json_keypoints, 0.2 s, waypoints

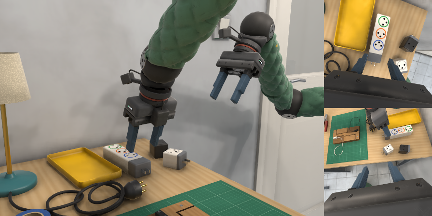R 551 323 180, 5 59 -81, 100 -8 0, 56. L 641 522 78, 34 -4 -94, -12 -99 0, 58. Camera 102 1001 322, 69 -69 -21, -71 -71 1
{"right": {"points": [545.5, 253.0, 276.5, 513.5, 326.6, 179.5, 589.3, 320.4, 179.6]}, "left": {"points": [600.2, 527.3, 190.9, 636.8, 483.3, 78.5, 646.0, 560.8, 78.2]}}

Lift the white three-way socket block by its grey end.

{"right": {"points": [546.6, 251.3, 276.2, 514.5, 325.0, 179.4, 590.2, 318.9, 179.4]}, "left": {"points": [592.3, 534.1, 174.6, 628.0, 490.9, 61.6, 637.5, 568.4, 61.9]}}
